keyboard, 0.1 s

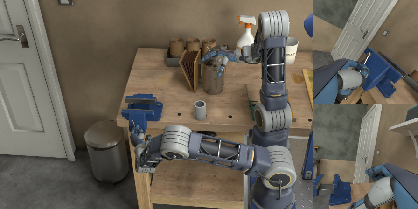R 164 1183 1643, -72 63 -30, -62 -38 69, 81, tips 13 -10 103, 18 89 104, 3 90 105, -11 90 102. L -142 1368 1454, 45 13 88, 89 -7 -45, 0, tips 28 -65 80, 19 -76 106, 4 -34 54, -8 -32 49. Camera 2328, -4 64 76, 100 6 0

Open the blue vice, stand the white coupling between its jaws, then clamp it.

R> a10 f19 s5 i2 q2 l3 L> a11 f19 w2 index 2 -2 -1
